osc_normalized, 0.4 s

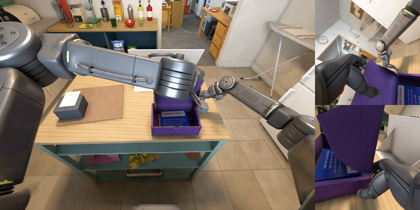R 585 -192 915, -23 26 -94, 62 78 7, 48, tips 13 9 104, 18 70 105, 3 70 105, -11 70 102, -23 72 92. L 466 -114 1143, 41 -4 -91, -68 65 -34, 66, tips 13 0 104, 18 -79 105, 3 -78 105, -11 -79 102, -23 -80 90. Base. Head 0 47. Camera 134 -1 1414, 68 0 -73, 0 -100 0

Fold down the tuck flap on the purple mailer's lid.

[0.000, 0.000, 0.000, 0.000, 0.000, 0.000, -0.18, 0.000, 0.000, 0.000, 0.000, 0.000, 0.000, 0.000, 0.000, 0.000, 0.000, 0.000, 0.000, 0.000, 0.000, 0.000, 0.440, -0.085, 0.156, -0.105, 0.025, 0.151, -0.63, 0.000, 0.000, 0.000, 0.000, 0.000, 0.000, 0.000, 0.000, 0.000, 0.000, 0.000, 0.000, 0.000, 0.000, 0.000, 0.000, 0.000, 0.000, 0.000, 0.000]
